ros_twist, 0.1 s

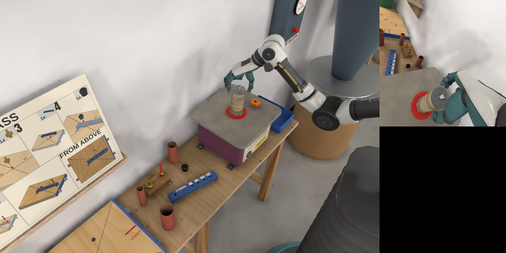R 606 -246 322, 1 1 -100, 91 42 1, 66, tips 15 6 124, 24 87 126, 7 87 125, -10 40 66, -21 39 59. Base. Camera 242 673 1099, 39 -58 -72, -84 -54 -2

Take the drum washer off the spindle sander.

twist: {linear: {x: 0.003, y: -0.005, z: 0.001}, angular: {x: 0.00, y: 0.00, z: 0.00}}
gripper: {position: 0.057}
thumb: {thumb_x: 0.000, thumb_y: 0.000, thumb_z: 0.000}
index: {index_x: 0.000, index_y: 0.000, index_z: 0.000}
middle: {middle_x: 0.000, middle_y: 0.000, middle_z: 0.000}
ring: {ring_x: 0.000, ring_y: 0.000, ring_z: 0.000}
little: {little_x: 0.000, little_y: 0.000, little_z: 0.000}
cmd_vel: {linear: {x: 0.000, y: 0.000}, angular: {z: 0.00}}
